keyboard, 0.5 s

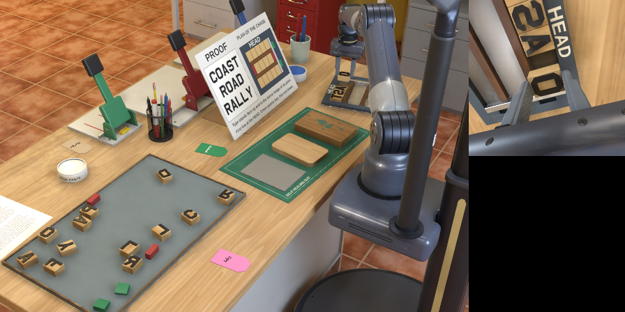R 397 1122 2141, 0 100 0, -94 0 35, 41. Base. Camera 1189, 0 57 82, 100 0 0

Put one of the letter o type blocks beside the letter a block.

> a4 f12 s11 x6
